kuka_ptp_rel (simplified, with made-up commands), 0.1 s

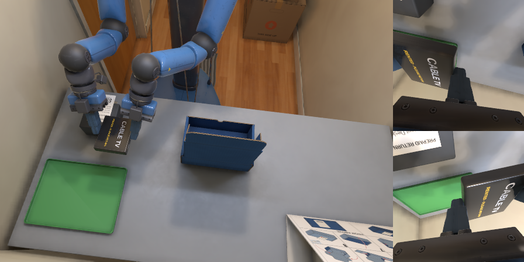R joints -5 19 109 9 -94 1, 623 -134 160, 54 20 -82, -16 98 13, 0. L joints -26 23 102 -8 -91 25, 616 -13 159, 56 -12 -82, 1 99 -14, 0. Torso joints 696. Base. Camera 897 206 896, -41 -4 -91, -19 98 5

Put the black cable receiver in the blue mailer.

R: PTP_REL {A1 -1.53, A2 -3.26, A3 3.18, A4 -0.81, A5 0.59, A6 1.22}
L: PTP_REL {A1 -0.27, A2 -3.56, A3 3.84, A4 -0.28, A5 0.05, A6 0.17}
L: GRIP(0.2)
